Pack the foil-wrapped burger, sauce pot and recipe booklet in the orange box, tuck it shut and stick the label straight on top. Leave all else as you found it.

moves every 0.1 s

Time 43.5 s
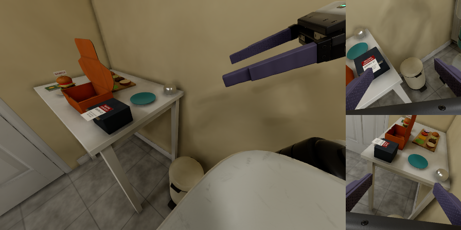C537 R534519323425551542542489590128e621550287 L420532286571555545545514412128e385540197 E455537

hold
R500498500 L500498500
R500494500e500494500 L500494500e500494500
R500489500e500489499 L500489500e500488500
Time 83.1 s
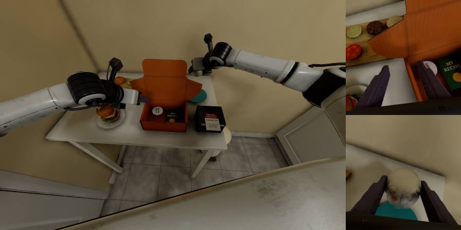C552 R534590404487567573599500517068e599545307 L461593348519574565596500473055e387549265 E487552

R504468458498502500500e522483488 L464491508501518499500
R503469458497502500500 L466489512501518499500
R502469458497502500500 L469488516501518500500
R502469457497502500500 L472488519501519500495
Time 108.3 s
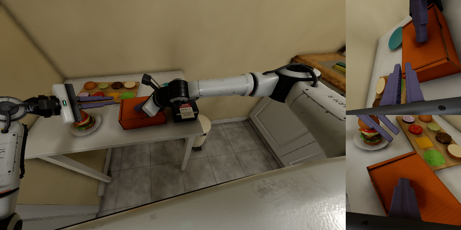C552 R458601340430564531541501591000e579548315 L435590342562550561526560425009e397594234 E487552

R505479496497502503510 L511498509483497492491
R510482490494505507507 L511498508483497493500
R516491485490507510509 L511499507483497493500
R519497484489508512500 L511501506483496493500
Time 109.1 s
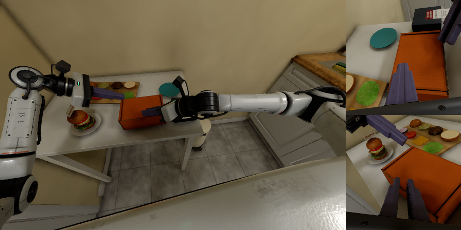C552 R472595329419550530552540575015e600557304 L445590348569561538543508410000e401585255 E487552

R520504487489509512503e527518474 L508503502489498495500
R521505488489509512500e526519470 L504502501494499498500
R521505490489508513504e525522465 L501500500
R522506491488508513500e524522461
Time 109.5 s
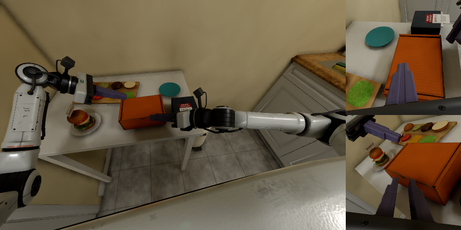C552 R481597324414540533552562560022e611566291 L447591348571562534544500410000e402583258 E487552

R523506492488508512503e521520459
R523506493489508512500e519517458
R523506495489509512503e517515458
R524506496489509512500e515512458
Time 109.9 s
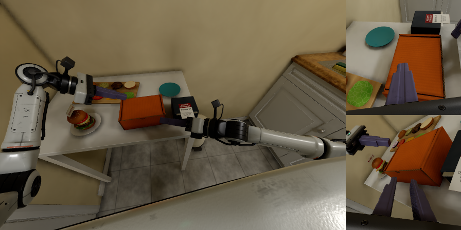C552 R491600321413530538545579541028e620573273 L447591348571562535544500410000e402583258 E487552

R525506497489508512500e513508459
R526506498488508512500e511504461
R526506499488509512500
R526505501489509512500
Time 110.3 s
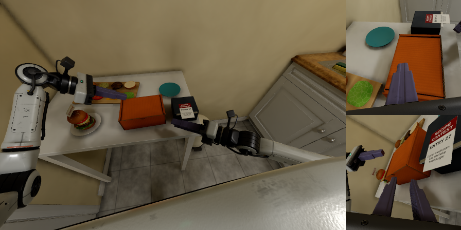C552 R503602321413521545533592520028e625574256 L447591348571562535544500410000e402583258 E487552

R527505503489509512500
R528504504488509512500
R528503505488509513500e509486487
R528502507489509513500e510483493
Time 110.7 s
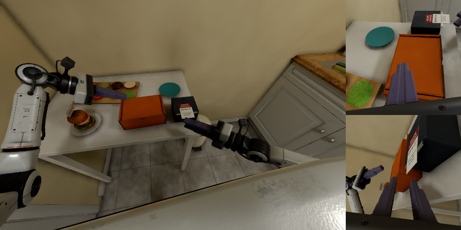C552 R515603323416514553516599500028e630569248 L447591348571562535544500410000e402583258 E487552

R528501508489508512500e508483495
R524500507491507510500e506486496
R519500506493505507500e505489497
R510500504496503504500e502495499
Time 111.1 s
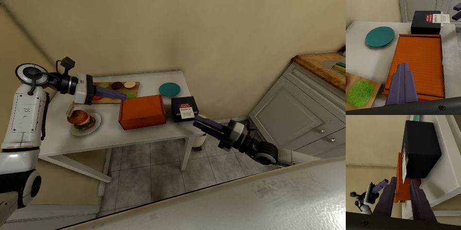C552 R525603326420510559503599486028e633562247 L447591348571562535544500410000e402583258 E487552

hold
R500500500
hold
R499501500
R497501502
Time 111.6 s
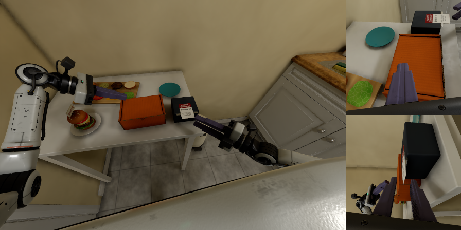C552 R525604326420510559502599486028e633562247 L447591348571562535544500410000e402583258 E487552

R494501505
R489501509
R485502511
R486501509
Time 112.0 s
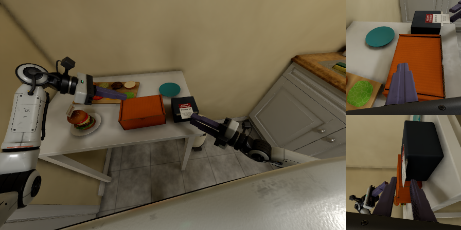C552 R520604329420509559502599486028e630569248 L447591348571562535544500410000e402583258 E487552

R491501506
R496501503
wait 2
R500500500500500500472
hold
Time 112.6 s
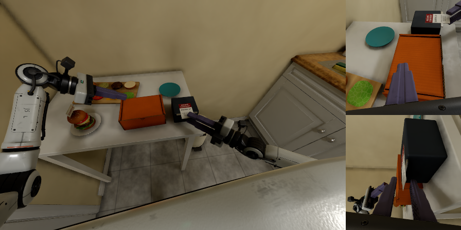C552 R518604331420510559502599486028e628572248 L447591348571562535544500410000e402583258 E487552

hold
hold
hold
hold
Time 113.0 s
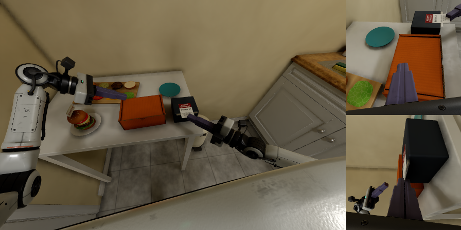C552 R518604331420509559502599487000e628572248 L447591348571562535544500410000e402583258 E487552

R500501499
R500497496
R498491494
R486483496
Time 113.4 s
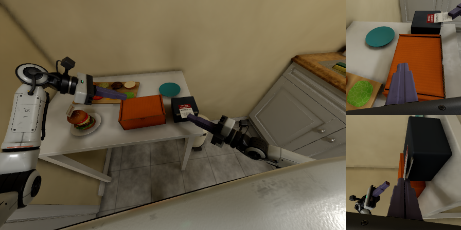C552 R517601329420510559502599486000e628572247 L447591348571562535544500410000e402583258 E487552

R472477501
R462478505
R458484507e448556494
R455491508500499500500e446547505
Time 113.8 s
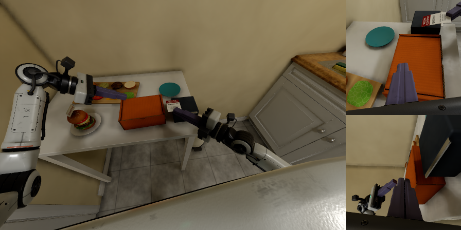C552 R500593332420510559502599487000e612593241 L447591348571562535544500410000e402583258 E487552

R453497508e445539509
R452499508500499500500
R453500508500499500500
R453500508
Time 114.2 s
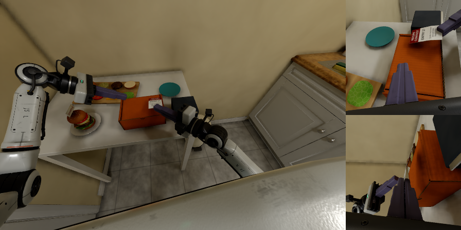C552 R479592335419509558502599487000e587608245 L447591348571562535544500410000e402583258 E487552

R455500508500499500500e453512513
R463500506e464506512
R473500504
R486500502
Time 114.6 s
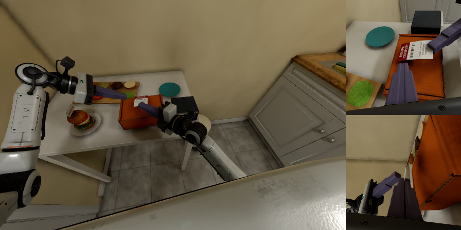C552 R464592338418509557502599487000e570611249 L447591348571562535544500410000e402583258 E487552

R496500501500499499500
hold
hold
hold
hold
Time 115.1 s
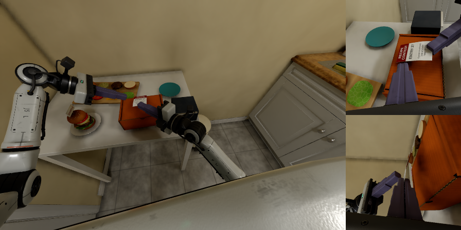C552 R464592338418510557503599487000e569611250 L447591348571562535544500410000e402583258 E487552

R500507500 L510502503496502499500
R500513500e500501493 L520504506492503498500
R500516500e497501490 L531506510489504498500
R500513500e499501493 L536509511487505498500
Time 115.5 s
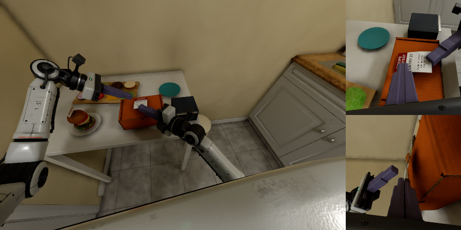C552 R464597338418510556503599487000e569612248 L455592350573563525540490409000e407580265 E487552

R500508500e501500498 L528515508489504499500
Re501500500 L516521504494502500500
L506520502498501500500
R500500500500500500510 L501515501
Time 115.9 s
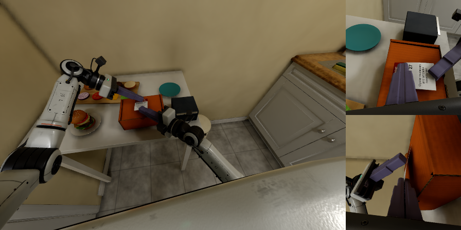C552 R464599338418510557503599487000e569612247 L463600353575564514536479409000e413577271 E487552

R500500500500500500509 L500508500
L500505500500499500500
hold
R501500499
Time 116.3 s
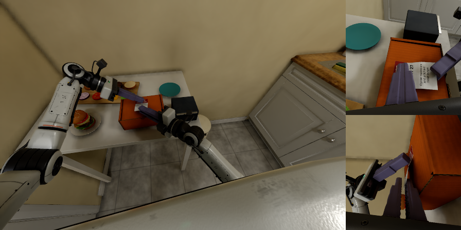C552 R464599338418510557503599487008e569612247 L463601353576564515536479409000e413578271 E487552

R507497495
R515494491
R523487488
R528478487e523496489 L500503500
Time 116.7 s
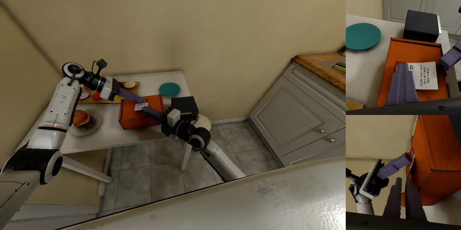C552 R470596334418510557503599487008e574611244 L463601353576564515536479409000e413578270 E487552

R530469490e522496495 L500497499
R529465494e518496501 L501492495
R523469496e514496503 L503493483
R516477496e510497504 L504499474e495519481
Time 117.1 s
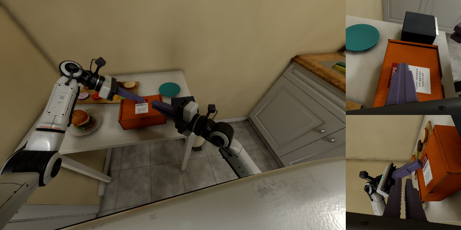C552 R482582330418510557503599486008e582609243 L464599350575564515536479409000e412580268 E487552

R508488498e506498502 L503507480
R503496500500500501522e502500500 L501511493
L500508500
hold
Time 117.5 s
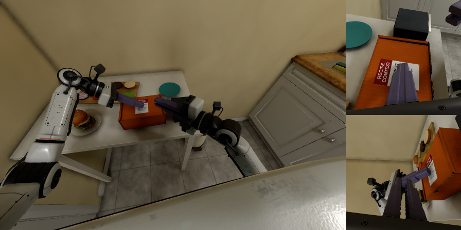C552 R484579330418510556502599486008e584609243 L465601345575564515536479409000e411584264 E487552

hold
hold
hold
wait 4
L500503500
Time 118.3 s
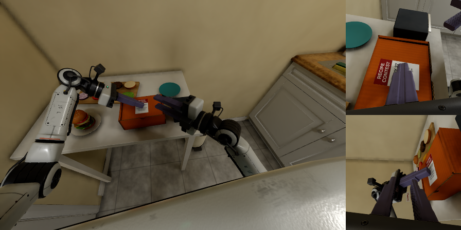C552 R484579330418509557502599487030e584609243 L465601345576564515536479409000e411584264 E487552

L500497499
L501492496
L503494486
L505500477
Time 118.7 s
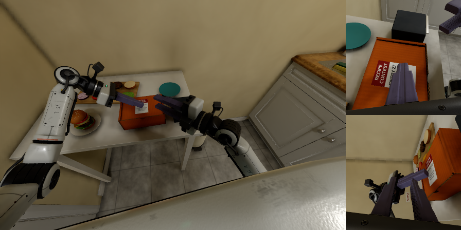C552 R484579330418509556502599486030e584609243 L465599342575564515536479409000e410585262 E487552

L504507482
L501510494
L500507500
hold
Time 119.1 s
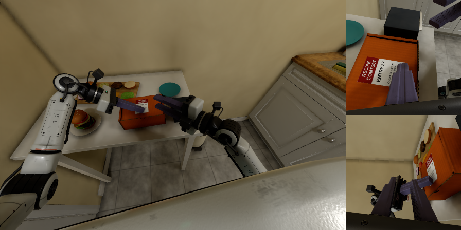C552 R484579330418509556502599487030e584609243 L466602337575564515536479409000e409588258 E487552

hold
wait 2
L500501500499500501510
L498491500
L494478498500500500526e498493506
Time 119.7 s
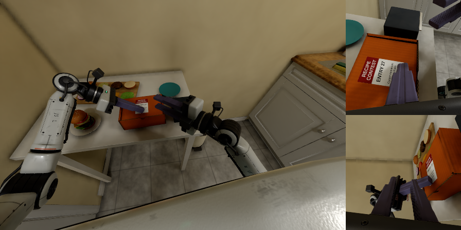C552 R484579330418510557502599486030e584609243 L466600337575564515536479409000e409588259 E487552

L480470494e491491503
L467470488500500500520e476485497
L458473485e463479490
L457475485500501500509e463476488
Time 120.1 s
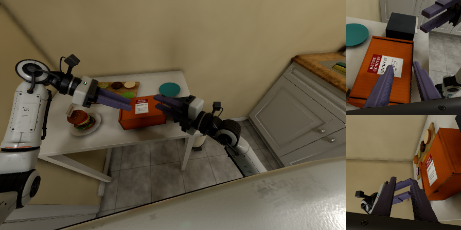C552 R484579330418509556502599486030e584609243 L453588333575564516537479409041e400582257 E487552

L464480487e470479489
L473484491e476482490
L485492495e486488494
hold
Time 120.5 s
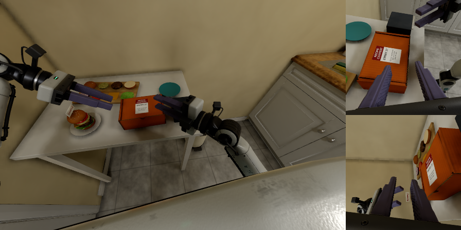C552 R484579330418509556502599487030e584609243 L441581328575564515536479409050e389574253 E487552

hold
hold
L500500500
hold
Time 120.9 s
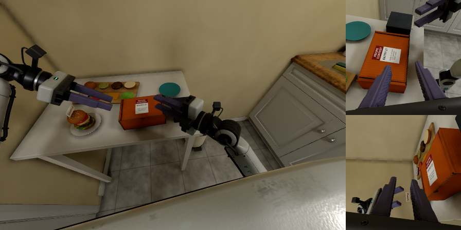C552 R484579330418509557502599486030e584609243 L441581328575564515536479409050e389574253 E487552

hold
hold
hold
hold
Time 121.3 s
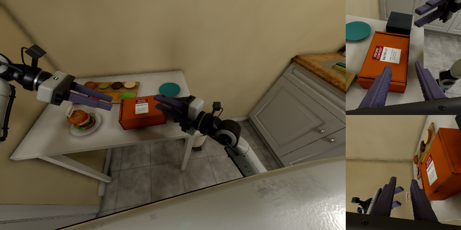C552 R484579330418510557502599486030e584609243 L441581328575564515536479409050e389574253 E487552

done
